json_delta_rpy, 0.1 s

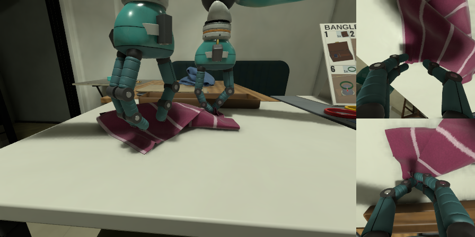R 553 -135 28, -1 0 -100, 22 98 0, 0, tips 0 -6 146, 12 5 147, -12 5 147. L 427 8 46, 0 1 -100, 68 -73 -1, 29, tips 0 24 146, 12 -22 147, -12 -22 147. Base. Head -6 18. Camera 182 -10 119, 95 -10 -31, -11 -99 0

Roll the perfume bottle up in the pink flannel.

{"left": {"position": {"x": 0.0, "y": -0.8, "z": -7.3}}}
